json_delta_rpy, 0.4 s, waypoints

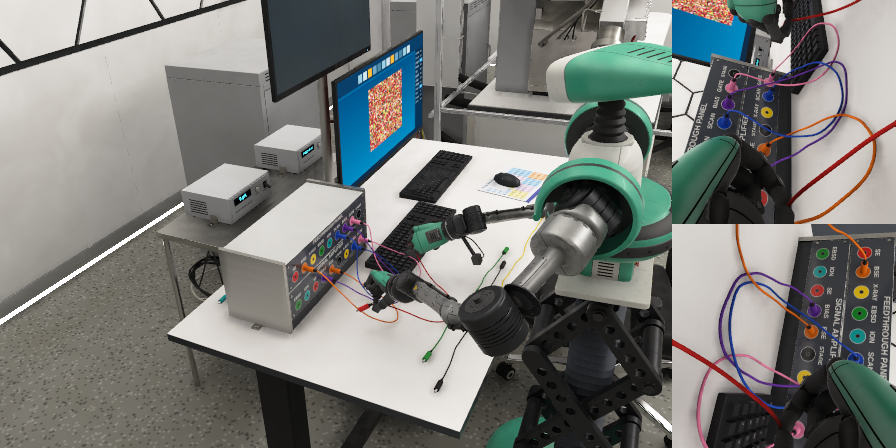R 482 -111 80, 58 -48 -66, 65 76 1, 0, tips 17 39 107, 19 51 108, 6 45 63, -10 43 56, -22 42 51. L 494 173 82, 59 8 -80, -37 91 -19, 0, tips 18 -40 107, 19 -52 109, 7 -45 63, -10 -43 56, -22 -42 51. Base. Camera -37 1357 1031, 41 -78 -48, -90 -43 -6

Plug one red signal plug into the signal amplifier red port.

{"right": {"position": {"x": 32.2, "y": 147.1, "z": -7.7}, "rotation": {"roll": -2.1, "pitch": -3.3, "yaw": 21.8}, "thumb": {"thumb_x": 1.5, "thumb_y": 8.7, "thumb_z": -5.0}, "index": {"index_x": 2.2, "index_y": -8.6, "index_z": -5.9}, "middle": {"middle_x": 0.0, "middle_y": -0.4, "middle_z": 0.4}, "ring": {"ring_x": 0.1, "ring_y": 0.2, "ring_z": -0.1}, "little": {"little_x": 0.4, "little_y": 0.0, "little_z": 0.0}}, "left": {"position": {"x": 50.2, "y": 69.2, "z": -2.5}, "rotation": {"roll": 0.0, "pitch": -10.1, "yaw": -15.3}, "thumb": {"thumb_x": 0.8, "thumb_y": -9.3, "thumb_z": -5.4}, "index": {"index_x": 2.1, "index_y": 8.7, "index_z": -5.5}, "middle": {"middle_x": 0.0, "middle_y": 0.2, "middle_z": 0.6}, "ring": {"ring_x": -0.4, "ring_y": 0.4, "ring_z": 0.0}, "little": {"little_x": 0.4, "little_y": 0.2, "little_z": 0.3}}}
